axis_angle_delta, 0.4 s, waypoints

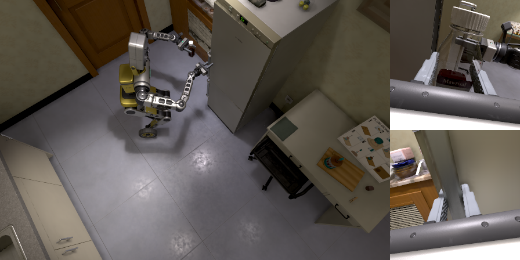R 616 117 131, 83 55 0, 55 -83 0, 25. L 475 265 146, 76 -65 0, -65 -76 0, 55. Base. Camera 405 -1063 1679, 2 35 -94, 100 -9 -1

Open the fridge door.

right position: -6.4 -6.2 0.0; rotation: -0.01 -0.05 1.00 10.8; gripper: 0.0
left position: -0.1 -0.1 0.2; rotation: 0.57 -0.80 0.19 0.2; gripper: 4.5
base: 0.0 0.0 -0.1
